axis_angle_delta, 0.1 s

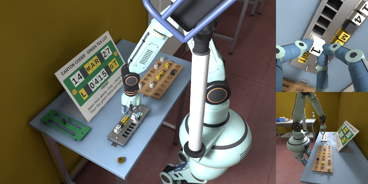R 245 231 84, 0 -1 -100, 98 21 0, 11, tips 0 -25 147, 6 4 146, -6 4 146. Base. Camera -329 809 1049, 48 -52 -71, -74 -68 0

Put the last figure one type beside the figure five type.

position: -0.3 0.7 -1.4; rotation: 0.87 0.48 -0.09 0.6; gripper: 0.0; thumb: 0.0 1.2 -0.5; index: -1.0 -0.8 -0.7; middle: 1.0 -0.8 -0.7
